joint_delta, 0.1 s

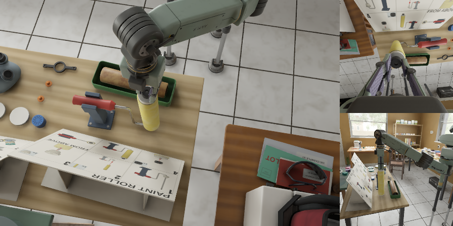R joints -26 110 74 66 77 112 143, 796 -98 1066, 0 0 -100, -16 -99 0, 26. Torso joints 617. Base. Camera 1103 5 1790, -33 -5 -94, -16 99 1

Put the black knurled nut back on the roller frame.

R502491488503512508715510 B500500500
